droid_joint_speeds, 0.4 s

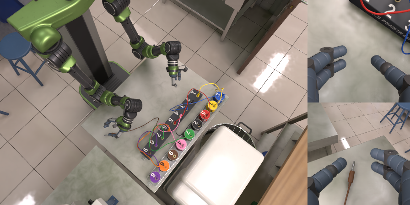R joints -10 22 110 -58 -112 156, 485 -319 114, -49 -65 -58, -87 42 26, 36, tips 0 -27 146, 12 26 147, -12 26 147. L joints 5 19 123 40 -100 128, 587 185 100, 35 -2 -94, 41 -89 18, 36, tips 0 27 145, 12 -26 147, -12 -26 147. Torso joints 453. Base. Camera 855 -362 1369, -21 26 -94, 76 65 1

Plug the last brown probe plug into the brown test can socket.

[0.00, 0.01, 0.00, 0.00, -0.01, -0.01, 0.71, 0.000, 0.000, 0.000, 0.000, 0.000, 0.000, 0.000, 0.000, 0.000, 0.00, 0.00, 0.00, 0.00, 0.00, 0.00, 0.71, 0.000, 0.000, 0.000, 0.000, 0.000, 0.000, 0.000, 0.000, 0.000, -0.007, 0.000, 0.000, 0.000]
